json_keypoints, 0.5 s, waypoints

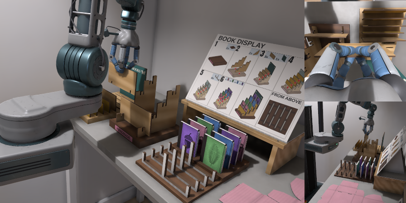R 442 244 223, -12 -1 -99, 58 81 -8, 6, tips 0 -12 155, 12 0 156, 0 13 156, -13 0 156. Base. Camera 2 -690 492, 50 79 -36, 86 -51 8
{"arm": {"points": [455.5, 245.3, 342.6, 434.0, 233.2, 224.5, 449.0, 254.1, 222.4], "thumb": [0.0, -11.8, 155.1], "index": [11.5, 0.0, 156.0], "middle": [0.0, 13.0, 155.9], "ring": [-12.9, 0.0, 155.7]}, "base": [0.0, 0.0, 0.000]}

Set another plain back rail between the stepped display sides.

{"arm": {"points": [468.6, 141.0, 345.5, 454.1, 132.0, 226.3, 466.0, 148.0, 225.3], "thumb": [0.0, 7.6, 142.5], "index": [-20.6, 0.0, 131.7], "middle": [0.0, -19.5, 131.8], "ring": [19.5, 0.0, 131.7]}}
